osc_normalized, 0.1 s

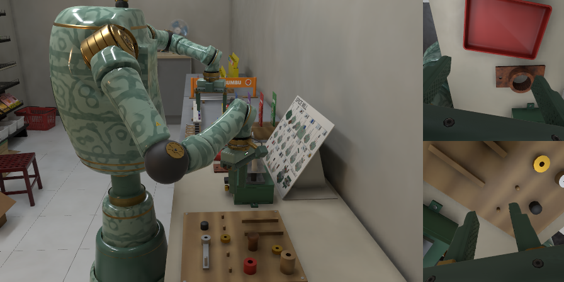R 359 -208 955, 0 0 -100, -64 -77 0, 38. L 307 332 1040, 0 0 -100, 97 -26 0, 98. Base. Camera 242 -1132 1431, 4 94 -34, 100 -4 0

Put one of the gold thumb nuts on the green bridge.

[-0.041, -0.109, -0.090, 0.001, 0.004, 0.133, 0.31, 0.000, 0.000, 0.000, 0.000, 0.000, 0.000, -0.78, 0.000, 0.000, 0.000]
